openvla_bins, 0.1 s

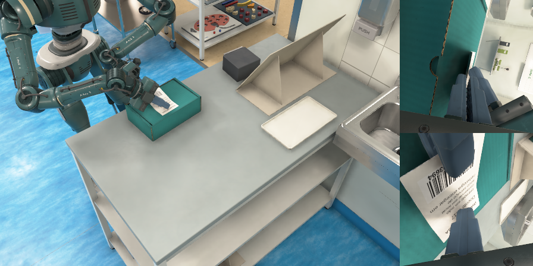R -124 -102 1369, 74 36 57, 52 -84 -14, 0. L -184 -154 1406, 79 60 -10, 23 -45 -86, 3. Base. Camera 1888, -1 -68 -73

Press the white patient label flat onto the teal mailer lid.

128 128 128 128 128 128 0 128 128 128 128 128 128 31 128 128 128
